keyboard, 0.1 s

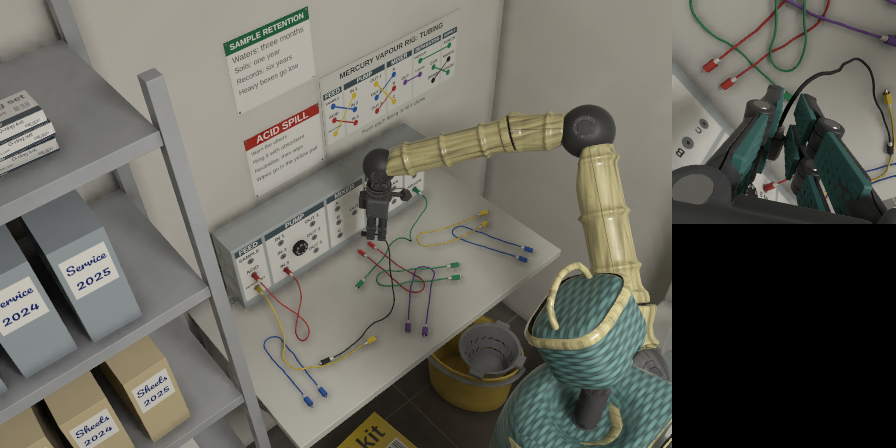R 15 1334 1294, -6 100 0, -15 -1 -99, 13. Base. Camera 1539, -5 71 71, 100 7 0

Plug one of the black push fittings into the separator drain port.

> d12 f3 w18 e4 x13
